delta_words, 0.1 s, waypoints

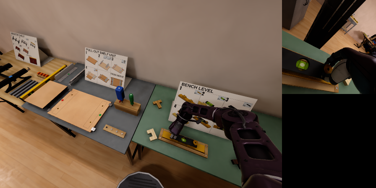R 207 701 256, 0 100 0, -66 0 -75, 19, tips 14 24 104, 20 55 105, 5 56 105, -8 35 48, -18 34 43. Base. Camera 1586, 0 77 64, 100 0 0

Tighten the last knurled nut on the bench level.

R left 2 cw 58 close 14t499515496i498494498m499490496r499501499l500500500 B500501500
